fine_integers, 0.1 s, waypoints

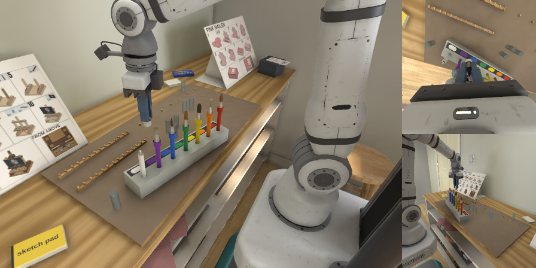R 466 132 190, 0 0 -100, 39 -92 1, 12. Base. Camera 111 499 502, 38 -71 -59, -86 -50 5
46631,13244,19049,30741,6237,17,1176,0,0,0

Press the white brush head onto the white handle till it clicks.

43553,19380,19952,30791,6255,8,843,-2,2,0
